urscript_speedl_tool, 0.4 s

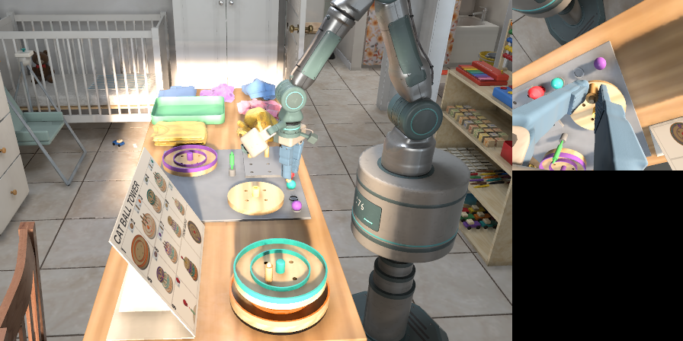R 101 697 1286, 0 100 2, -61 2 -79, 16. Base. Camera 823, 0 47 88, 100 -1 0

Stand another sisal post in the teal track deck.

speedl(in_tool([0.142, 0.193, -0.025, -0.02, -0.01, 0.00]), a=5)
rq_move(223)
set_base([0.000, 0.000, 0.000])
